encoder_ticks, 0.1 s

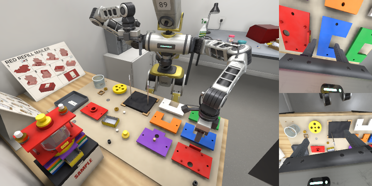R joints 145 49 -104 119 -46 98 -111, 293 -176 1112, 0 0 -100, 0 100 0, 110. L joints 103 30 -118 61 -69 78 -77, 574 250 886, -1 0 -100, -97 23 1, 56. Torso joints 346. Base. Camera 980 126 1398, -73 -27 -62, -33 94 -3
3694,2606,861,3403,1524,3161,780,110,3221,2387,703,2737,1263,2934,1167,56,346,0,0,2048

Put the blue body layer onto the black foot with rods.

3694,2607,861,3403,1524,3161,780,110,3214,2385,704,2726,1263,2927,1170,56,346,0,0,2048
